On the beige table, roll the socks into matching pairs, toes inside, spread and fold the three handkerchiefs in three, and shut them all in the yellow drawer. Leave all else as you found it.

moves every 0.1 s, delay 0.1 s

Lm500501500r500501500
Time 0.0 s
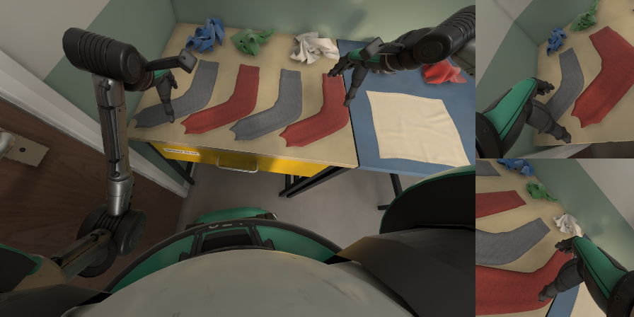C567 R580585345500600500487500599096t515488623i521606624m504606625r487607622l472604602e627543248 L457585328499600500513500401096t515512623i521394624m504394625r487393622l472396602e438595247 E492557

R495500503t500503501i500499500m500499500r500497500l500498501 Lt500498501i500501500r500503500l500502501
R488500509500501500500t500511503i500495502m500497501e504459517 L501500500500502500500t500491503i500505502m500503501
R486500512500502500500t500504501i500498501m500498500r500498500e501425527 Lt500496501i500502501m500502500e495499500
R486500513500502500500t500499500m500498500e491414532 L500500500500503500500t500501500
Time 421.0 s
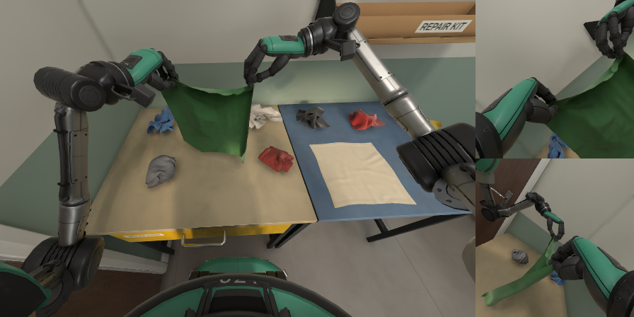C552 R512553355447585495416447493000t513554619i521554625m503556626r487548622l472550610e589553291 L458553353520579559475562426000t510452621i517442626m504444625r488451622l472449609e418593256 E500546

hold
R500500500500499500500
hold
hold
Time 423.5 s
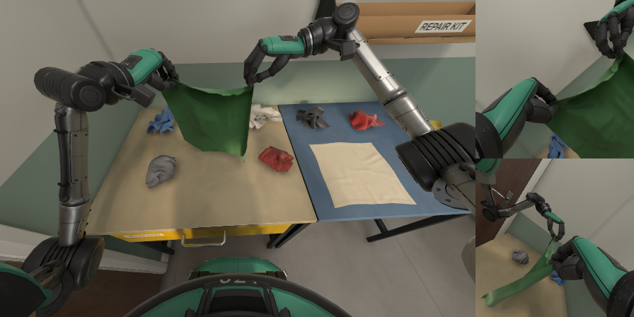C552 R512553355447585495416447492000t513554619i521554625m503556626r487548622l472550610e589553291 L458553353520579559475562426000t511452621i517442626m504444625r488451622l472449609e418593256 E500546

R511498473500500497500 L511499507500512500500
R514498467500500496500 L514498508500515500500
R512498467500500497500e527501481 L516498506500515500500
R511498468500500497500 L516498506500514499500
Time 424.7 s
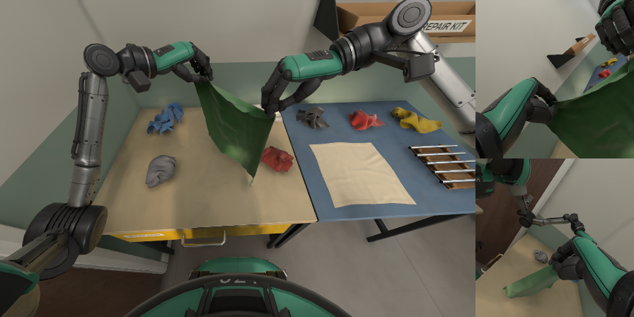C552 R522552321460592496409460492000t513554619i521554625m503556626r487548622l472550610e611554272 L481552358548579538438561451000t511452621i517442626m504443626r488451622l472449609e418584270 E500546

R498501474500499494500e510491491 L529502500500516501500
R496502474501500493500 L531502499500516501500
R495503475501500494500 L533502497500516500500
R494503475500500494500 L534503496499515500500
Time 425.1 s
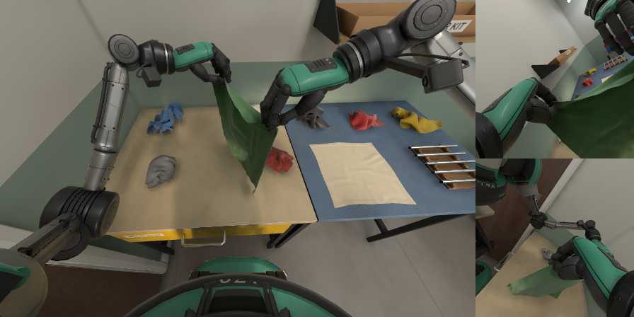C552 R521553311469595498405469491000t513554619i521554625m503556626r487548622l472550610e615551268 L493553358554580526427560466000t510452621i517442626m504443626r488451622l472449609e424581277 E500546

R493503476500500494500 L535504496499515501500
R492504477500500493500 L537504496500516501500
R491504479500499494500 L536504495500515501500e515486515
R494502486 L523502496500509500500e505489510
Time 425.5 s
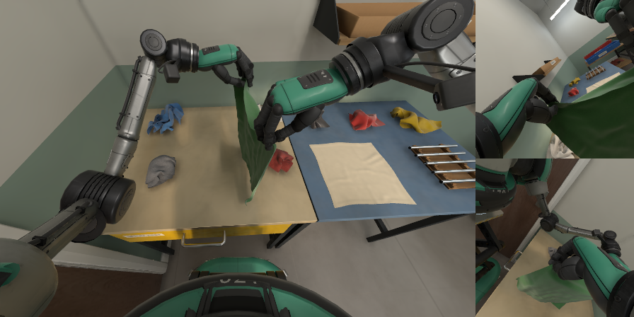C552 R518555301477597498403477491000t513554619i521554625m503556626r487548622l472550610e617549268 L507555356558581512421559483000t510452621i517442626m504443626r488451622l472449609e432577284 E500546

R497500494500500499500 L508501498500503500500
hold
hold
hold
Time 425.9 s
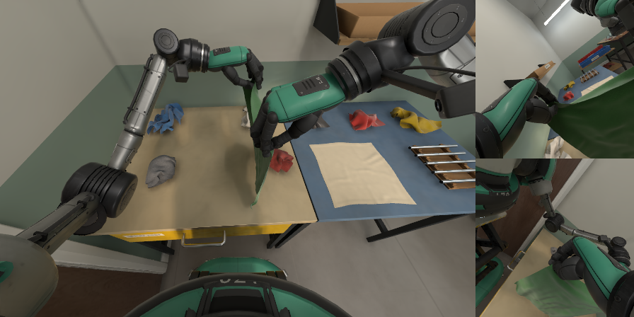C552 R517555299479598498403479491000t513554619i521554625m503556626r487548622l472550610e616549268 L511555355558581509420559487000t510452621i517442626m504443626r488451622l472449609e433574286 E500546

hold
hold
L500499500
hold
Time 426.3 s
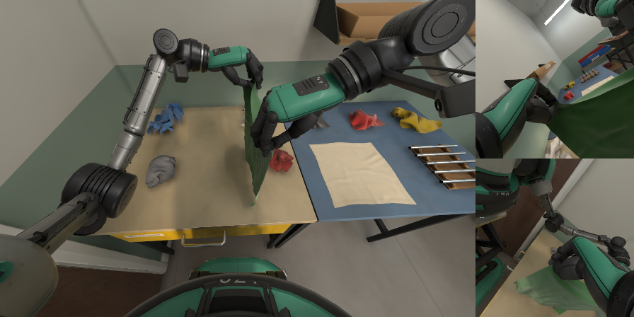C552 R517555299479598498403479491000t513554619i521554625m503556626r487548622l472550610e616549268 L511555355558581509420559487000t511452621i517442626m504443626r488451622l472449609e433574286 E500546

hold
hold
hold
hold
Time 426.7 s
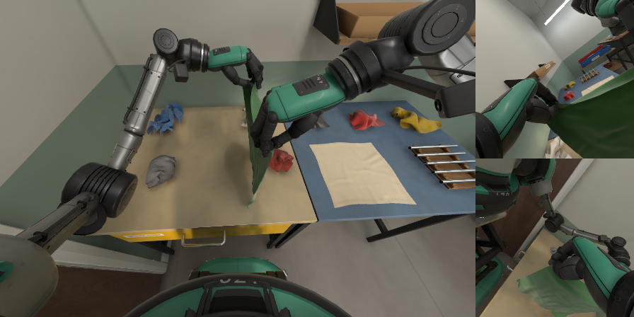C552 R517555299479598498403479491000t513554619i521554625m503556626r487548622l472550610e616549268 L511555355558581509420559487000t511452621i517442626m504443626r488451622l472449609e433574286 E500546

hold
hold
R501501500 L501500500
R505504500500500499500 L505503500
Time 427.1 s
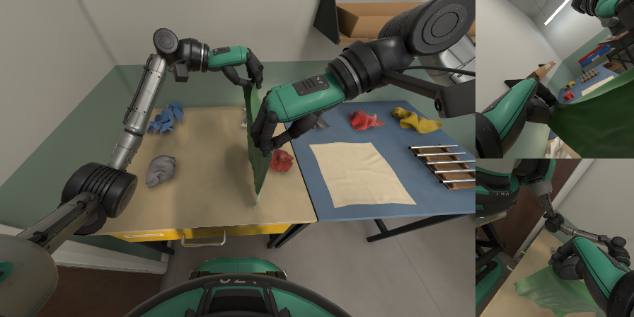C552 R517555299479598498403479491000t513554619i521554625m503556626r487548622l472550610e616549268 L511555355558581509420559487000t511452621i517442626m504443626r488451622l472449609e433574286 E500546

R509508499501500498500 L509507500
R510512499501500497500 L508510500
R506514500500500497500 L505512500e497501498
R499516500500500497500 L499515500
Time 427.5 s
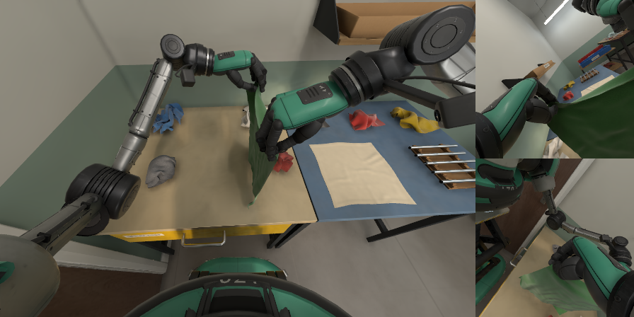C552 R520559299482598499402482491000t512554619i521554625m503556626r487548622l472550610e618548265 L514558355558581509420559487000t511452621i517442626m504443626r488451622l472449609e434575286 E500546

R493519499500500497500 L493518500500500501500
R487522499500500496500 L487522499
R483524499501500496500 L483524499
R478526498501500496500 L479527499
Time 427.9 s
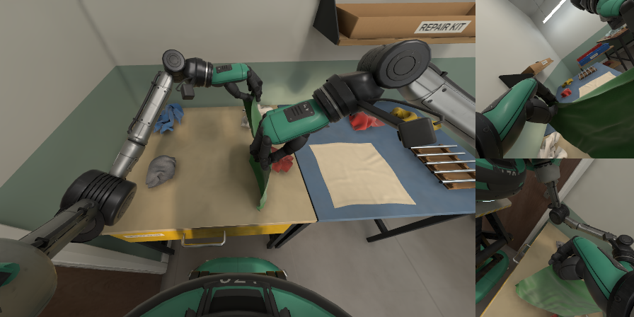C552 R517567299487599498401487491000t512554619i521554625m503556626r487548622l472550610e617551266 L511566355558581509420558487000t511452621i517442626m504443626r488451622l472449609e432577284 E500546

R476527497501500496500 L477528499500500501500
R475527498500500496500 L476528498
R476526498501500497500 L476527498
R477524498501500497500 L477526499500500501500
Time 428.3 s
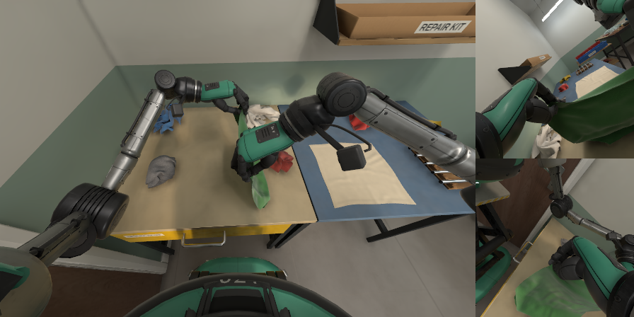C552 R508579298492600498401492491000t512554619i521554625m503556626r487548622l472550610e610556273 L502578355557582509419558487000t511452621i517442626m504443626r488451622l472449609e428581278 E500546

R478523498501500496500e483508514 L479525499
R478523499501500496500 L479524499
R478524499501500496500 L478524499499500501500
R478523498501500496500 L478524498
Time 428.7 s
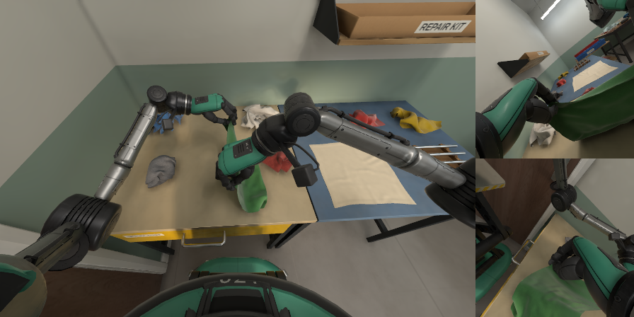C552 R499589298498600500400498491000t512554619i521554625m503556626r487548622l472550610e602560278 L493588354556582509419557487000t511452621i517442626m504443626r488451622l472449609e424584274 E500546

R477523498500500496500 L478524499500500501500
R477522498501500497500 L477523499500500501500
R477522499501500497500 L477522498
R477521498501500496500 L477521498500500502500
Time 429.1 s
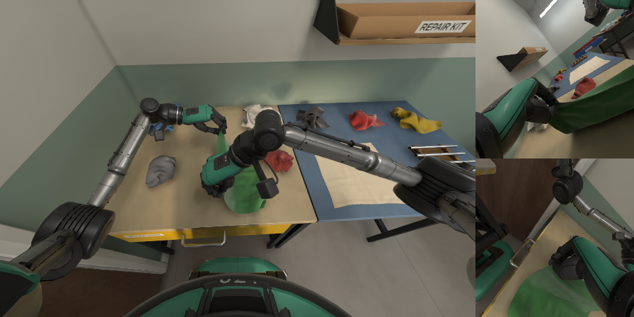C552 R490598297503600500400503491000t512554619i521554625m503556626r487548622l472550610e593565283 L484597354555583509418556486000t511452621i517442626m504443626r488451622l472449609e421586270 E500546

R476519498501500496500 L477520499
R476517498501500496500 L477518499
R476516499501500496500 L477518498499501501500
R475515498501500496500 L476515498
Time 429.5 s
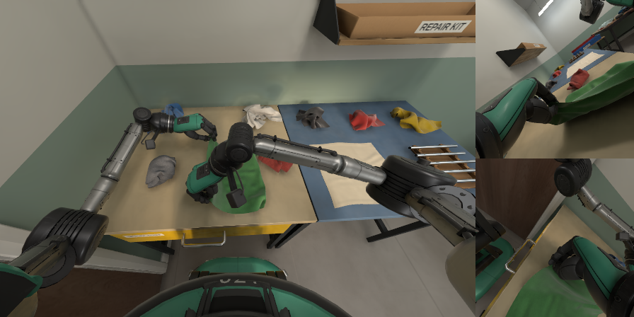C552 R480606296510600500401510491000t512554619i521554625m503556626r487548622l472550610e582568287 L474605353554583509418555487000t511452621i517442626m504443626r488451622l472449609e418586267 E500546

R473514498501500497500 L474514498
R471513498500500497500 L472513498500500501500
R470512498500500497500 L470513498
R470511499501500496500 L470512499
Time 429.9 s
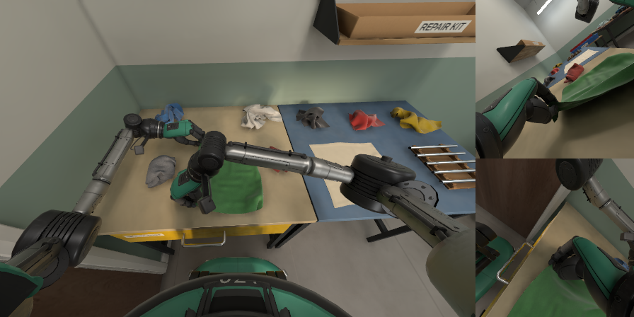C552 R469612296515599500402515491000t512554619i521554625m503556626r487548622l472550610e570570289 L463611353553584508417554487000t511452621i517442626m504443626r488451622l472449609e415586266 E500546

R471511498501500496500 L472511498
R473510498501500497500 L475510499500500501500
R477509498501500497500 L478510499
R483509499501500497500 L484509499
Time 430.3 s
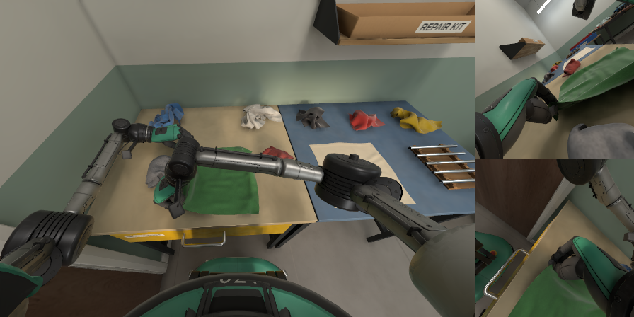C552 R458617295521598501403521491000t512554619i521554625m503556626r487548622l472550610e556571290 L452616352553584509417554487000t511452621i517442626m504443626r488451622l472449609e413584266 E500546

R489509499501500497500 L489509499
R495509499 L495508499499500501500
R499508500500500499500 L500508499
R502507500 L503508500
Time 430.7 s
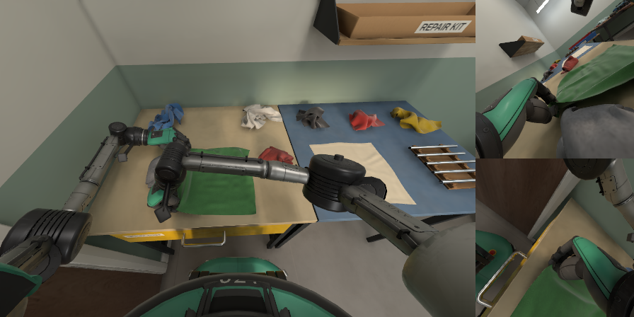C552 R454620295524597502403524491000t512554619i521554625m503556626r487548622l472550610e549571290 L448619352553585508416553486000t511452621i517442626m504443626r488451622l472449609e412583267 E500546

R503507500 L504508500
R503504500
hold
hold
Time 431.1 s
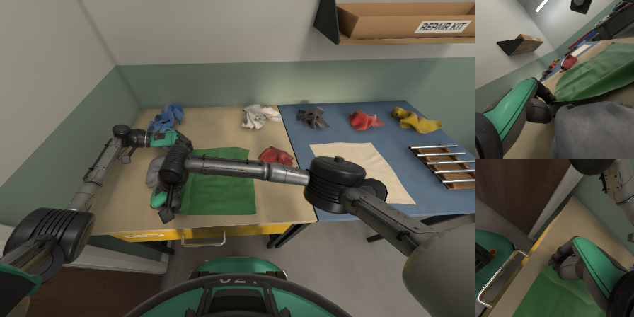C552 R455623295524597502403524491000t512554619i521554625m503556626r487548622l472550610e550572289 L449622352552585508416553486000t511452621i517442626m504443626r488451622l472449609e413584267 E500546

R500500500
hold
Rt505508496i499488495m501492496r500503500l500502500 Lt507486494i503517494m501507497r500498500l500498500
R500499500500500501500t503495502i500496498m501497498r500506500l500505500 Lt505500500i504508497m501503498r500494500l500494500
Rt503481505i500506500m501504499r500513501l499514501e503498502 Lt504511503i503500499m500499499r500490500l500491500
R500499500500500501500t503482505i500503500m501500499r500506500l499506500 Lt503512503i501500499m500500499r500493500l500494500
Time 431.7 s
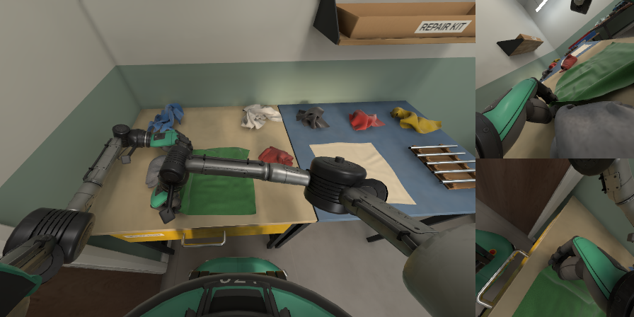C552 R455623295524597502403524491000t513553619i522554625m503557626r487552622l472554610e550572289 L449622352552585508416553486000t513454622i521443626m504443626r488447621l472445609e413584267 E500546

R501499500500500501500t503475505i500509500m501505499r500508500l501505499 L500499500500500501500t502515503i500494500m500495500r500493500l500493500
Rt501491502i500503500m500502500r500502499l501502499 L499499500t501507501i500496500m500497500r500497500l500497500
R501499500500500501500t500492500i500507500m500507500r500507500l500507500 Lt500506500i500494500m500494500r500495500l500494500
R500499500500500501500t499500499i500503500m500503500r500503500l500505500 L499500500t500501500i500498500m500498500r500498500l500498500
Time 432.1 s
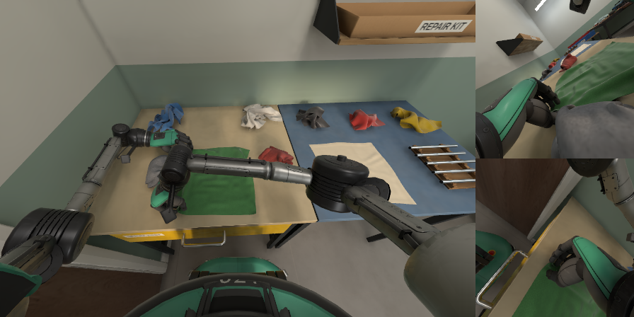C552 R455622295522597502403523491015t516530625i521561625m504561625r487561622l472562609e551571290 L449621352551585508416552486013t516468625i521439625m504440625r488439621l472437609e413584267 E500546

R500499500500500501500t499495499i500507500m500507500r500508500l500508500 L499499500t499504500i500495500m500495500r500495500l500495500
R500498499500500501500t500499500i500502500m500502500r500502500l501503500 L499499500500500501500t500502500i500497500m500497500r500497500l500497500
R500496500500500501500t500493500i500507500m500507500r500507500l500507500 L497498500500500502500t500503500i500496500m500496500r500496500l500496500
R501494500500500502500t500497500i500503500m500503500r500502500l500503500 L494498499500501503500t500502500
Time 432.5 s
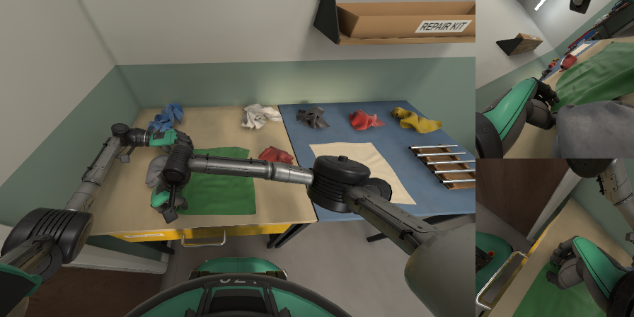C552 R455622295521598502403521491024t515527624i521566625m504567625r487567622l473569609e552571290 L448621352551586508415551486021t515471624i521435625m504435625r488434621l472432609e413584267 E500546

R502492501500500502500t500494500i500506500m500505500r500505500l500505500 L491497499500501503500t500503500i500498500m500498500r500498500l500498500
R502490501t500497500i500502500 L489496500499501503500t500503500i500498500m500498500r500498500l500498500
R502488501500500501500t500496500i500504500m500504500r500504500l500504500 L490495500499501503500r500498500l500498500
R503487501500501502500 L492495500500500504500t500502500i500498500m500498500r500497500l500497500
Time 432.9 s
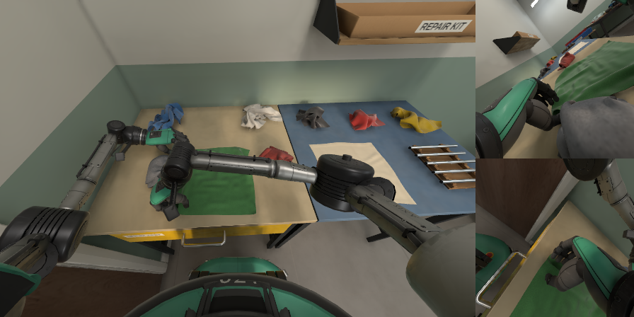C552 R456618295519598502402519491035t515522624i521572625m504572625r487572622l473574609e553571290 L444620352547588507413548487027t515474624i521432625m504432625r487432622l472430609e411582267 E500546

R506487503500506503500r500502500 L497494500499498505500t500502500i500498500m500498500
R509487505500510503500t500499500m500501500l500501500 L500491500499496507500t500503500i500498500m500497500r500498500l500498500
R514487508500513503500 L502488501498494508500i500498500r500498500l500498500e489497492
R518486511500513504500t500499500r500501500l500501500 L502486502498494508500t500503500i500498500m500498500r500498500l500498500
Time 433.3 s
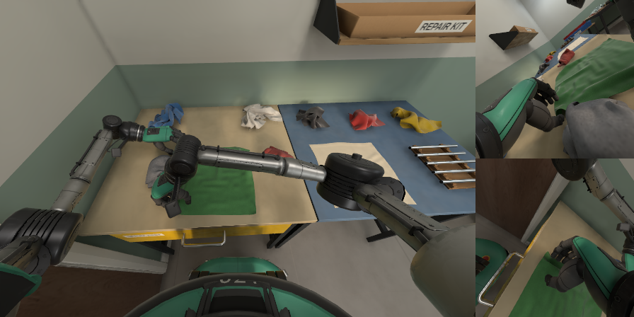C552 R458613297515599500401515500039t515520624i521574625m504574625r487575622l472577609e557570290 L443617352540592507410540483032t515477624i521430625m504429625r487429622l472427609e409581266 E500546

R523485514500514504500 L502484502498494507500i500498500m500498500r500498500l500498500
R526485516500514504500i500501500m500501500 L503482503499494507500t500503500i500497500m500498500r500498500l500497500
R529484519500514503500 L505480504499494508500m500498500r500498500
R529485519500512503500 L506479504499494507500
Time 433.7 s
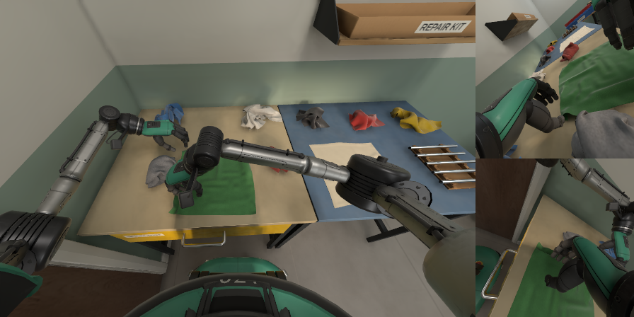C552 R468607303509600498402509520041t515519624i521575625m504575625r487576622l472577609e568571289 L444611353529595508408530474038t515480624i521427625m504427625r487426622l472424609e405580264 E500546

R520490513500508502500 L503486503499496505500
L501494501
L500499500
hold
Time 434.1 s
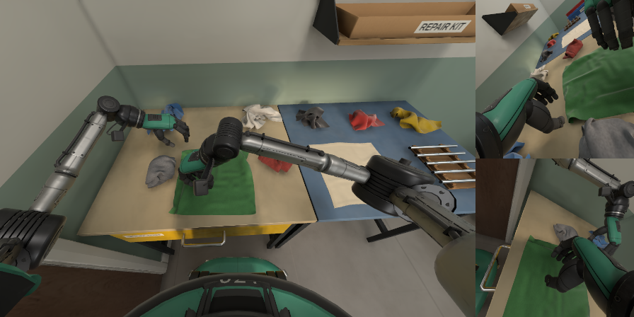C552 R474604307506600498405506529041t515519624i521575625m504575625r487576622l472577609e576570288 L445607354523597508408524470040t515480624i521426625m504426625r487425622l472423609e403578264 E500546

hold
hold
B496500500
B483499500
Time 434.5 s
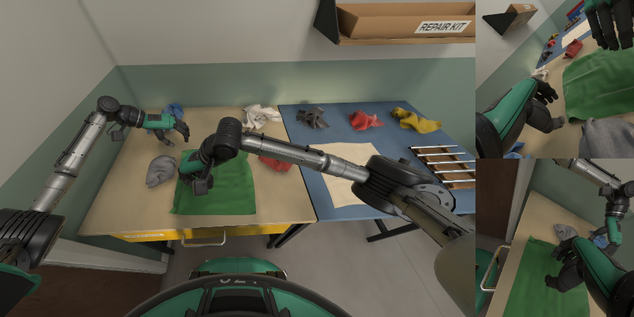C552 R474604307506600498405507529041t515519624i521575625m504575625r487576622l472577609e576570288 L445607354523597508408524470040t515481624i521426625m504426625r487425622l472423609e403578264 E500546

B467497501
B456496501
B455496501
B463497501
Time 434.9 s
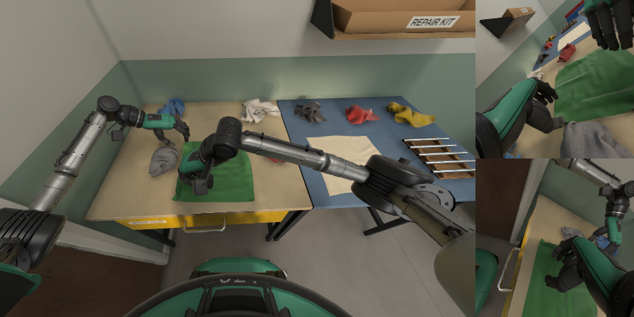C552 R474604307506600498404507529041t515519624i521575625m504575625r487576622l472577609e576570291 L445607354523597508408524470040t515481624i521426625m504426625r487425622l472423609e403578267 E500546

R500501503 B479498501
hold
hold
hold
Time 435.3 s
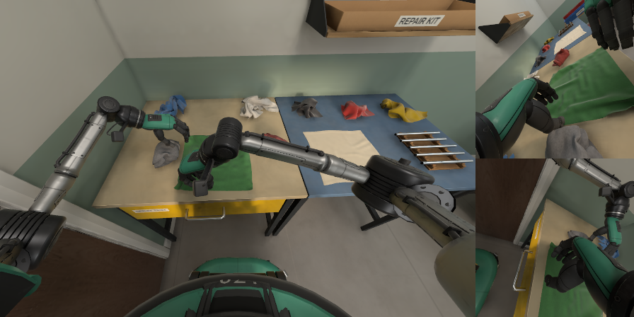C552 R474604307506600498405507529041t515519624i521575625m504575625r487576622l472577609e576570288 L445607354523597508408524470040t515481624i521426625m504426625r487425622l472423609e403578264 E500546

hold
hold
hold
hold
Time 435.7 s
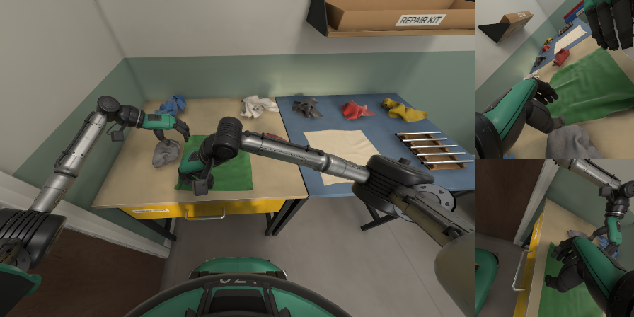C552 R474604307506600498405507529041t515519624i521575625m504575625r487576622l472577609e576570289 L445607354523597508408524470040t515481624i521426625m504426625r487425622l472423609e403578265 E500546

hold
hold
hold
R510499515501506501500 L504498507500495501500
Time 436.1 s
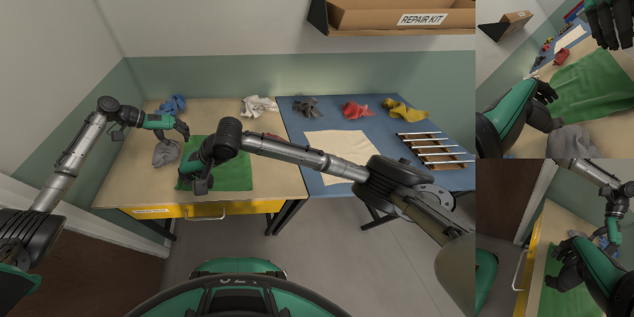C552 R474604307506600498405507529041t515519624i521575625m504575625r487576622l472577609e576570288 L445607354523597508408524470040t515481624i521426625m504426625r487425622l472423609e403578264 E500546

R519499531502512502500 L507497515499490502500m500499500
R525500540502516503500 L510496519499488502500
R524500539502516504500 L509496518499488502500t500501500i500499500r500499500
R522500537502516503500 L508496516499488502500
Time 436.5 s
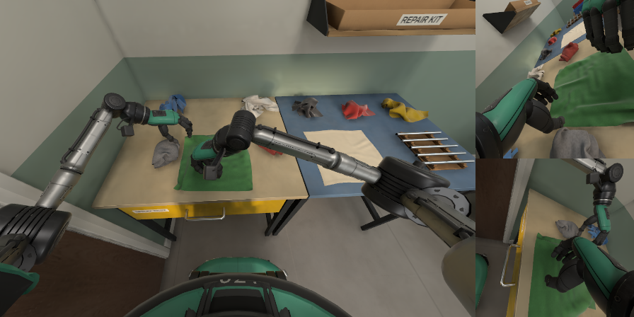C552 R481604319503600499410503544041t515519624i521575625m504575625r487576622l472577609e581569286 L447606359520598509412522458040t515481624i521426625m504425625r487425622l472423609e405578266 E500546

R520499535502515503500 L507497514499488502500l500499500
R519500532502515503500 L506498511500488502500
R518500531502515503500 L504498508500487503500
R516500529502514502500 L503499505499486502500
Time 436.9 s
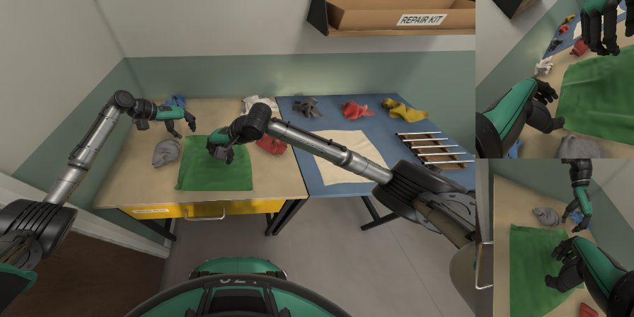C552 R489604333498600501422498563041t515519624i521575625m504575625r487576622l472577609e586569284 L450605365515598510420519443041t515481624i521425625m504425625r487424622l472422609e407578268 E500546

R514500528502513501500 L502499504499485501500
R513500527502513501500 L501500503499485501500
R513500526502513501500 L501499502499485501500
R513500526502512501500e499497503 L501499502499484501500
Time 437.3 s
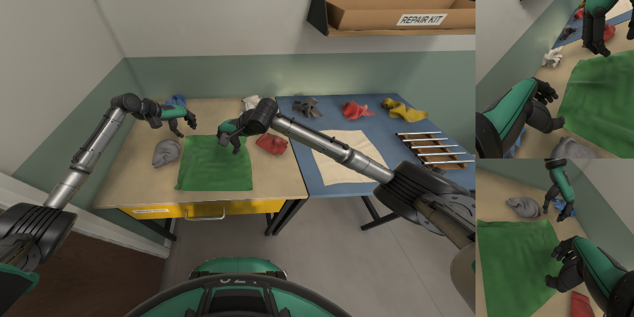C552 R495604345497600504435495576041t515519624i521575625m504575625r487576622l472577609e586570284 L450605367511599511433516427041t515481624i521425625m504425625r487424622l472422609e406579267 E500546

R513501525502512500500 L502500502499484501500
R513501524502512500500 L502500502499484501500
R511502523501512500500 L502500502499485501500
R510502522501512501500 L501500501499485501500
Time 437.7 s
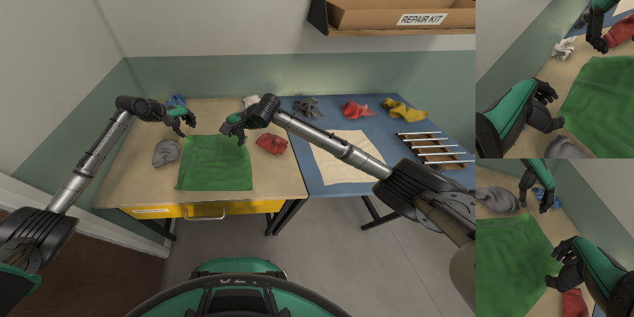C552 R501604355497600506449493586041t515519624i521575625m504575625r487576622l472577609e586569285 L451605368507599512451514414041t515481624i521425625m504425625r487424622l472422609e407581265 E500546

R509502521502513501500 L501501501499484501500
R509502519502513501500 L501501501499484501500
R508502518502512500500 L501501500499484501500
R507502517501512500500 L501501500499485501500
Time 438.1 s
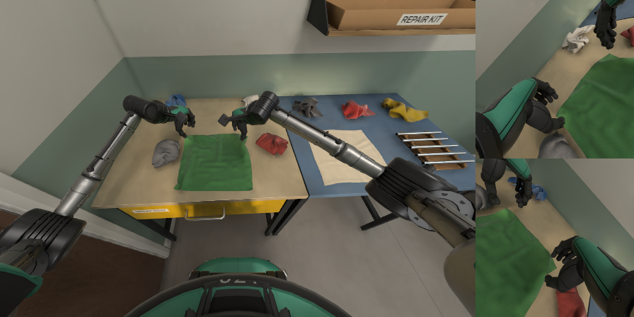C552 R504605364497600508465491593041t515519624i521575625m504575625r487576622l472577609e583569286 L451605368504599511472512405041t515481624i521425625m504425625r487424622l472422609e409583265 E500546

R505502515501511500500 L501501500499486501500
R503501509501508501500 L500501500499491500500
L501500500499496500500
hold
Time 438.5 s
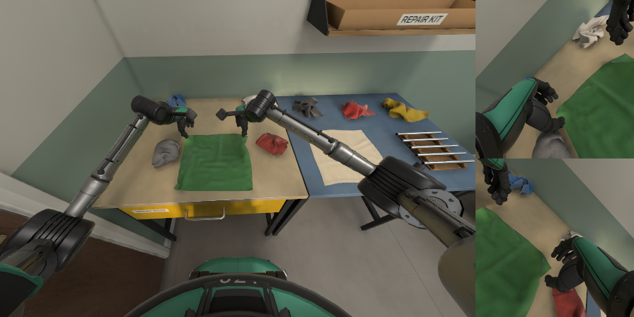C552 R506606369497599510478490597041t515519624i521575625m504575625r487576622l472577609e579570287 L451606368502599511488511401041t515481624i521425625m504425625r487424622l472422609e412585265 E500546

R500500499
hold
hold
R497508505499504499500t500502500r500499500l500499500 L499508505499498500500t500497500i500501500r500501500l500502500
R495517509498509499500t501507500i499497500m500498500r500497500l500497500 L498517509498495500500t501492499i500503500m500501500r500503500l500503500
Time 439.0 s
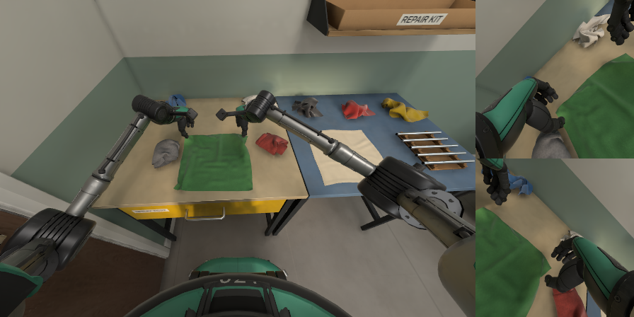C552 R506606368497599510478490597041t515519624i521575625m504575625r487576622l472577609e580570286 L451606368501599510488510401041t515481624i521425625m504425625r487424622l472422609e413585265 E500546

R492522512497511499500t500500501i499500500m500499500 L498522512497494500500t500499500i500501500m500500501
R493522512497512500500t501507499i500496500m500497500r500496500l500497500 L498522512497493501500t501493499i500504500m500503500r500503500l500503500
R493521512497512500500t499500500i500498500r500498500e475499506 L499521512497493501500t500500501i500502500m500502500r500502500
R494520511497511500500t500505499m500499500 L499519510497494501500t500497500
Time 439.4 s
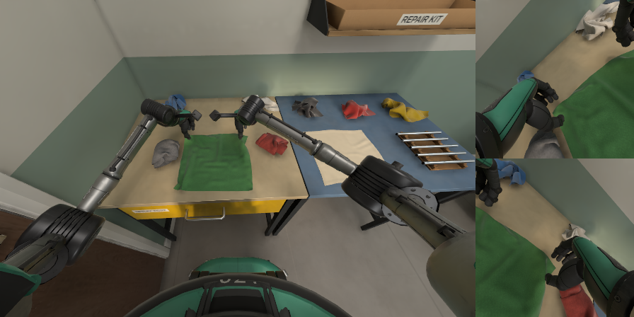C552 R504614372499600506492494599036t515523624i521574625m504574625r487572622l472574609e571571288 L450614372500600506496506400035t515477624i521427625m504426626r487427622l472426609e417585268 E500546

R496512508t501512497i500494499m500497499 L499512506498496500500t500490498i500506499m500504499
Rt500501500i500499500m500499500 Lt500502500i500501500m500502500
Rt500505499i500496499m500497499
Rt499491502i500502501m500500501
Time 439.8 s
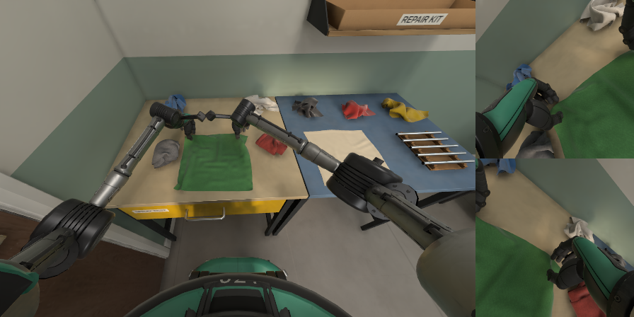C552 R502620376500600503501497600023t516532622i521568625m504571625r487571622l472573609e564571290 L450619375500600503502503400024t515470623i521432625m504430625r487429622l472427609e420585270 E500546

R500500500500501500500
R500500500
R500502500 L500502500
R500505500 L500506500
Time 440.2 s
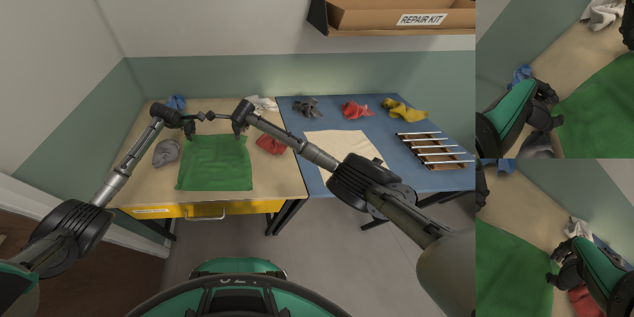C552 R502620376500600503502497600032t515524624i521570626m504571626r487571622l472573609e564571290 L450619375500600503502503400032t515477624i521430625m504429625r487429622l472427609e420585270 E500546

R500509500 L501509500499500500500
R500510500499500500500 L500509500
R500511500 L500509500
R500511500499500500500 L500510499
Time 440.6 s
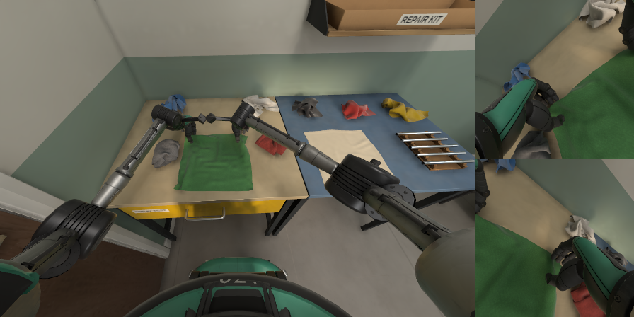C552 R502623376500600503502497600033t515523624i521570626m504571626r487571622l472573609e563572289 L450622375500600502502502400032t515477624i521430625m504429625r487429622l472427609e421585270 E500546

R500508499 L500508499499500500500
L500504499
R500502500
hold
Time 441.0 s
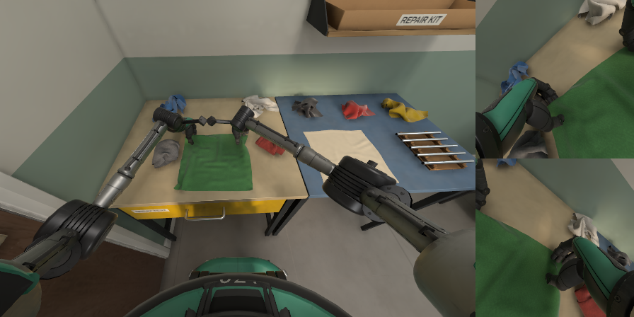C552 R502626376500600502502498600032t515524624i521570626m504571626r487571622l472573609e562572289 L450624376500600502502502400032t515476624i521430625m504429625r487429622l472427609e421586271 E500546

hold
R500502499t500502500i500498500m500498500r500495500l500495500 L500503499t500499500r500505500l500505500
R500502498501500500500t501508499i500495499m500497499r500493500l500493500 L500503498501500500500t501493499i500503500m500502500r500506500l500506500
R500502498t501516497i500491498m500495499 L500503497502500500500t501484496i500508498m500505498
R500502498501500500500t503523493i500487497m500493498r500496500l500496500 Lt503474492i500514497m500508498
